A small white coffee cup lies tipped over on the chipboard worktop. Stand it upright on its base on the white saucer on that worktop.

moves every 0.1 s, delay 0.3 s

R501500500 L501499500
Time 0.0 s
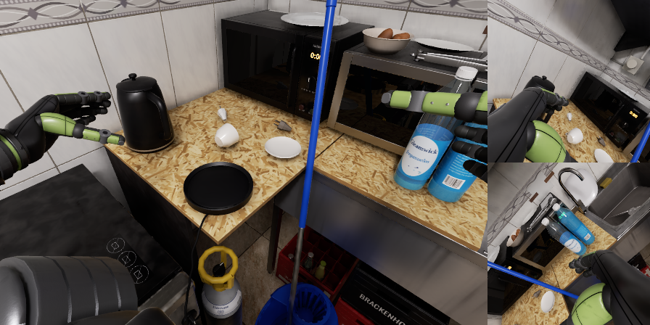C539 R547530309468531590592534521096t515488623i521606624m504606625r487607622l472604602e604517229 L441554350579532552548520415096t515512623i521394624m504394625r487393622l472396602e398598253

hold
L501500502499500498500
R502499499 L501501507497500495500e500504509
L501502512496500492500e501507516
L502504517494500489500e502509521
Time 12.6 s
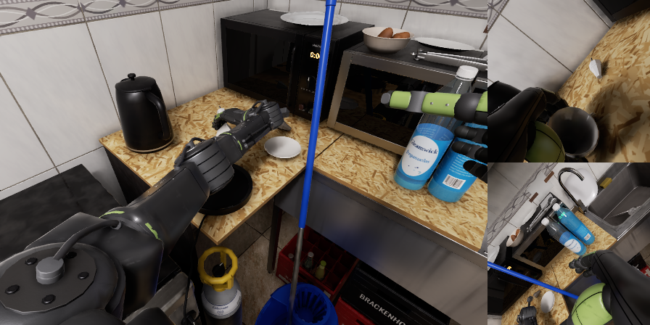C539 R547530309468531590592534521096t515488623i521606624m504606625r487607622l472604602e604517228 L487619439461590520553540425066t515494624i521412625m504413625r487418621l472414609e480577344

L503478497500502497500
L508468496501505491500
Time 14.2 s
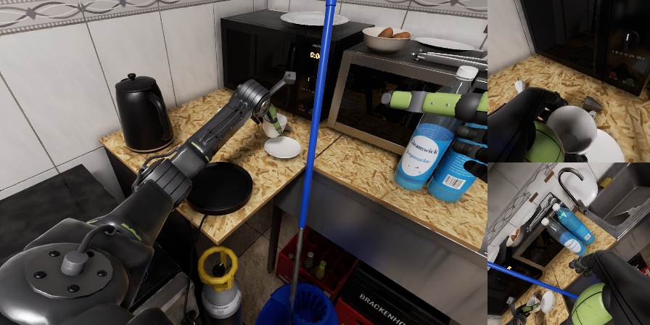C539 R547530309468531590592534521096t515488623i521606624m504606625r487607622l472604602e604517228 L527605430554582518525504403063t515490624i522412625m504413625r487418622l472416609e459590341

hold
hold
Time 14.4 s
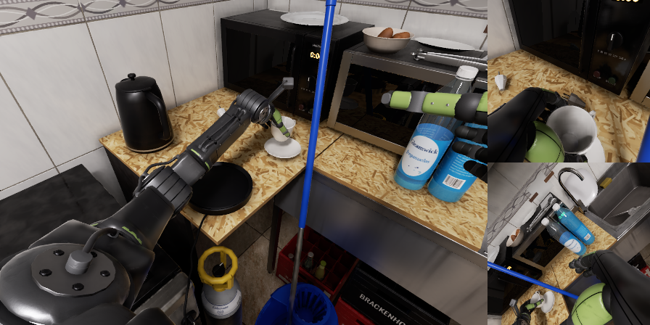C539 R547530309468531590592534521096t515488623i521606624m504606625r487607622l472604602e604517228 L532608430562577515520503402063t515490624i522412625m504413625r487418622l472416609e459592340

hold
L499505499
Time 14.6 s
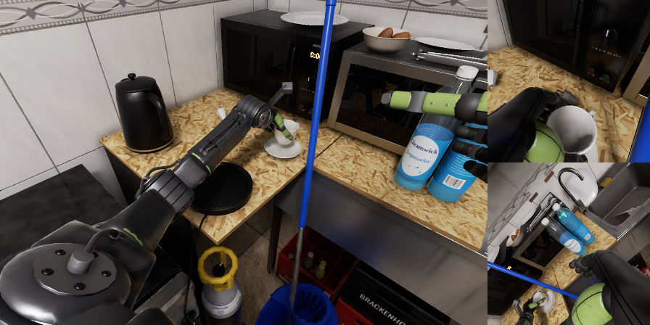C539 R547530309468531590592534521096t515488623i521606624m504606625r487607622l472604602e604517228 L533610429564576514519502402063t515490624i522412625m504413625r487418622l472416609e459592339

L498512499
L497514498
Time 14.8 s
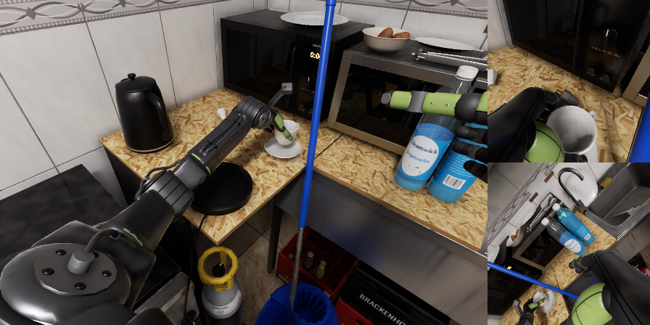C539 R547530309468531590592534521096t515488623i521606624m504606625r487607622l472604602e604517228 L533609429564576514519502402063t515490624i522412625m504413625r487418622l472416609e459592339

L497511498
L498508498
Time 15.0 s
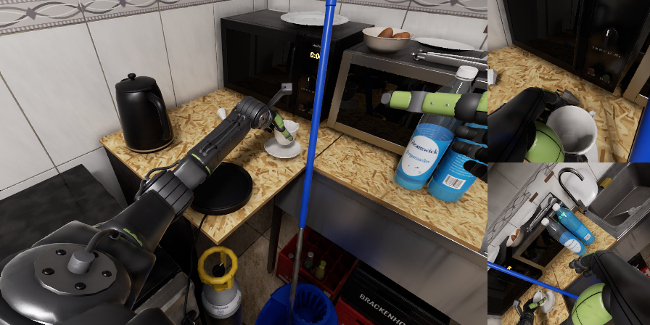C539 R547530309468531590592534521096t515488623i521606624m504606625r487607622l472604602e604517228 L533613429563576514519502402063t515490624i522412625m504413625r487418622l472416609e459593339

L499505498
hold
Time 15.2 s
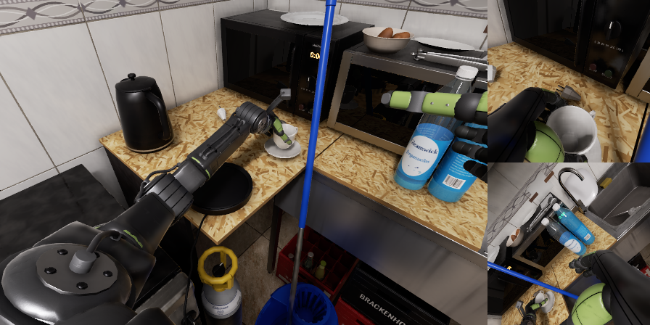C539 R547530309468531590592534521096t515488623i521606624m504606625r487607622l472604602e604517228 L532615429563576514519502402063t515490624i522412625m504413625r487418622l472416609e459594338

hold
Lt502475496i499516499m501507499r500503500
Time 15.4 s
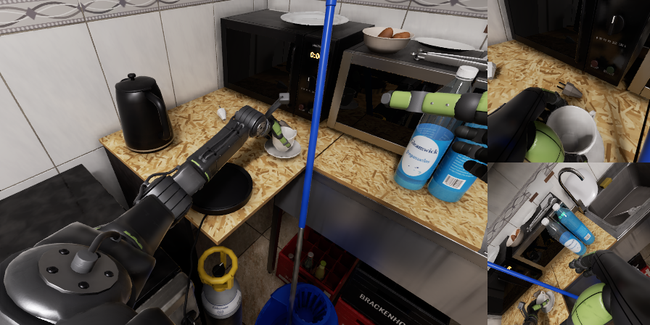C539 R547530309468531590592534521096t515488623i521606624m504606625r487607622l472604602e604517228 L532617429563576514519502402063t515490624i522412625m504413625r487418622l472416609e459595338

Lt500492500i499506500m500502500r500501500
Lt500501500i500499500m500499500r500499500l500499500
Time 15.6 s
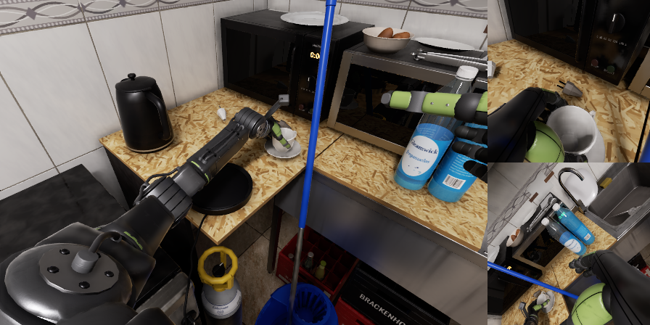C539 R547530309468531590592534521096t515488623i521606624m504606625r487607622l472604602e604517228 L532617429564576514519502402063t515490624i522412625m504413625r487418622l472416609e459595338

L499498499t500503500i500497500m500497500r500496500l500498500
L498496498t500504500i500495500m500495500r500494500l500494500
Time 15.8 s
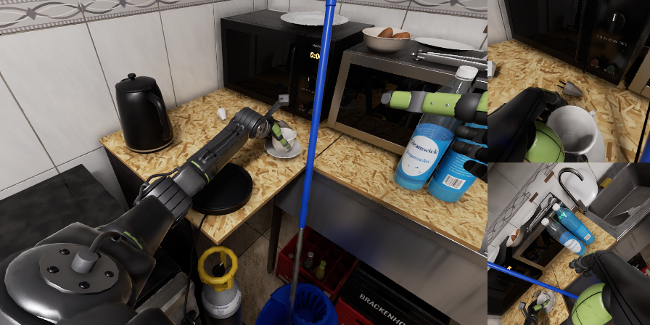C539 R547530309468531590592534521096t515488623i521606624m504606625r487607622l472604602e604517228 L532617429563576514519502402064t516491624i522412625m504412625r487418622l472416609e459595338

L496492498t499518499i500485499m500484500r500482500l500487496e494496502
L492483497t500520498m500484500r500481500l500486494
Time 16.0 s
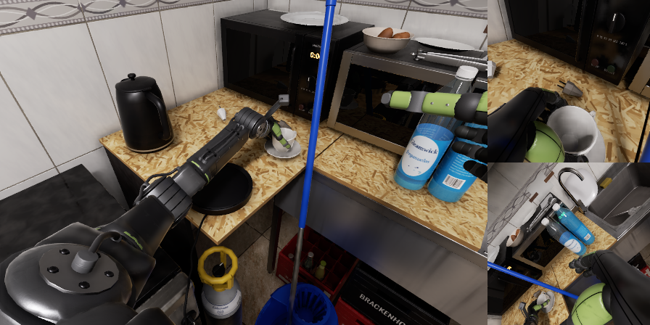C539 R547530309468531590592534521096t515488623i521606624m504606625r487607622l472604602e604517228 L532617429563576514519502402068t516493624i522410625m504411625r487417622l472415609e459595338

L487472495t500514498i499493500l500488494
L482462494t500504499i499497500r500493499l500494497
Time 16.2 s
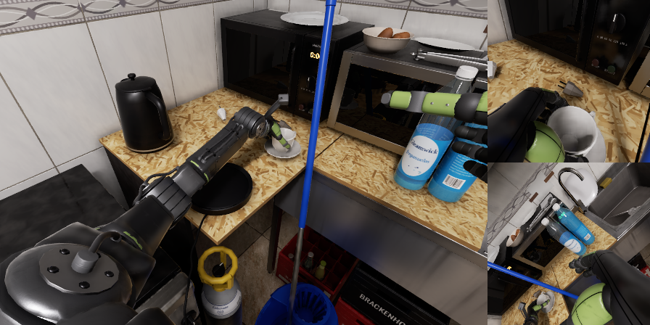C539 R547530309468531590592534521096t515488623i521606624m504606625r487607622l472604602e604517228 L530615429563576514520502402090t515504625i522399625m504400626r487404622l472406607e457594338

L479454494
L479449494r500498500
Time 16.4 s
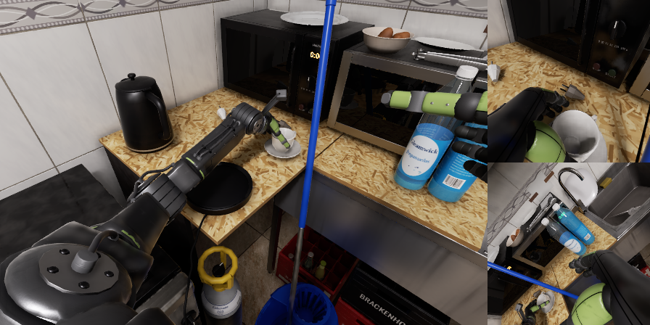C539 R547530309468531590592534521096t515488623i521606624m504606625r487607622l472604602e604517228 L527609428563576515520502402096t515513623i521395624m504394625r487396622l472398603e454593339

L481452494
L485461495
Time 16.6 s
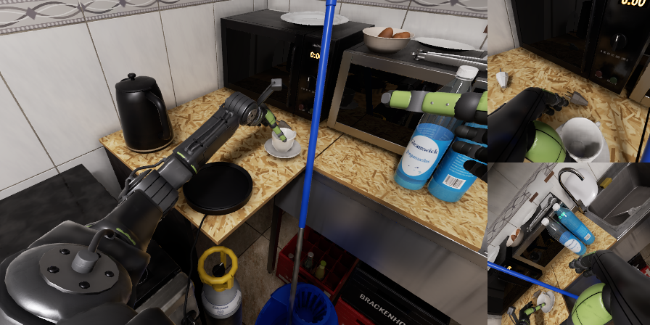C539 R547530309468531590592534521096t515488623i521606624m504606625r487607622l472604602e604517228 L523601428563576515520502402096t515513623i521395625m504394625r487394621l472397603e450590340

L489472496
L494484497
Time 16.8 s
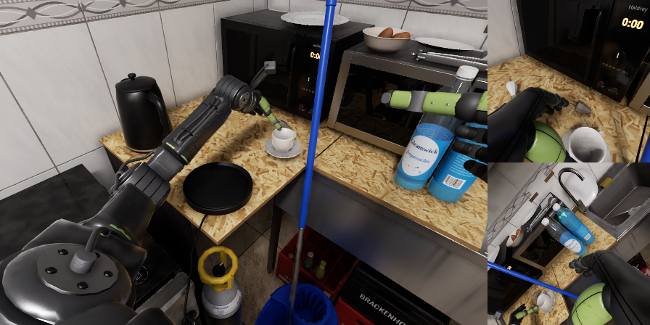C539 R547530309468531590592534521096t515488623i521606624m504606625r487607622l472604602e604517228 L519591427563576515520502402096t515513623i521396625m504394625r487393621l472397603e447586341

hold
hold
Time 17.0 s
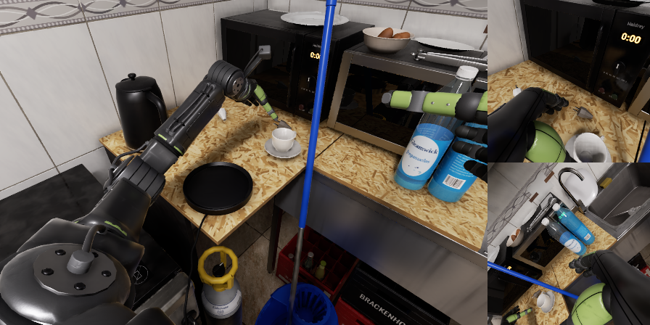C539 R547530309468531590592534521096t515488623i521606624m504606625r487607622l472604602e604517228 L516584426563576515520502402096t515513623i521396625m504394625r487393622l472397603e446584342

hold
hold
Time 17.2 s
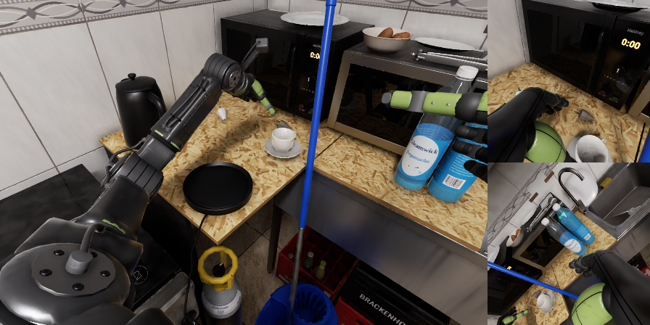C539 R547530309468531590592534521096t515488623i521606624m504606625r487607622l472604602e604517228 L516583426563576514520502402096t515513623i521396625m504394625r487393622l472397603e446584342

L500498498
hold
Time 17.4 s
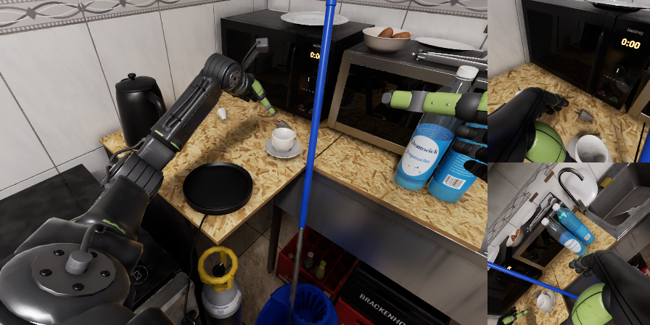C539 R547530309468531590592534521096t515488623i521606624m504606625r487607622l472604602e604517228 L516583426563576514520502402096t515513623i521396625m504394625r487393622l472397603e446584342

hold
hold
